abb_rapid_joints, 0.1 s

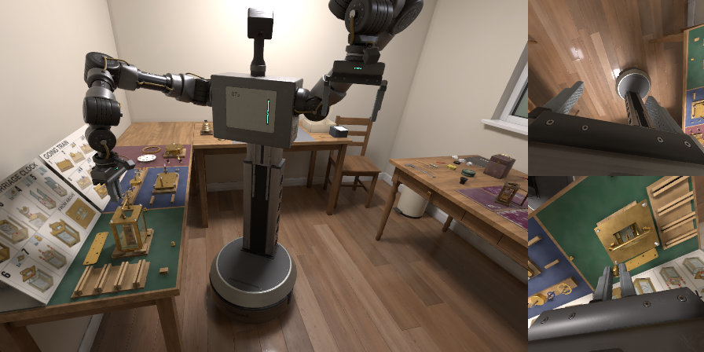R joints 109 35 -126 93 -65 14 -140, 560 -318 180, 0 0 -100, 96 29 0, 13. L joints -16 147 34 103 -79 53 135, 425 375 513, 0 0 -100, 0 -100 0, 110. Torso joints 776. Base. Camera 1091 357 647, -85 -25 -46, -31 95 5
T_ROB_R: MoveAbsJ [109.3,34.5,-125.8,93.3,-64.5,14.4,-139.6], vmax, fine, tool0;
T_ROB_R: g_MoveTo 13.2;
T_ROB_L: MoveAbsJ [-15.5,146.7,34.4,103.3,-79.5,53.3,134.6], vmax, fine, tool0;
T_ROB_L: g_MoveTo 110.0;
Set_torso [776.3];
Set_base [0.0,0.0,0.0];

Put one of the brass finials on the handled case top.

T_ROB_R: MoveAbsJ [109.2,34.4,-126.0,93.2,-64.3,14.4,-140.8], vmax, fine, tool0;
T_ROB_R: g_MoveTo 10.0;
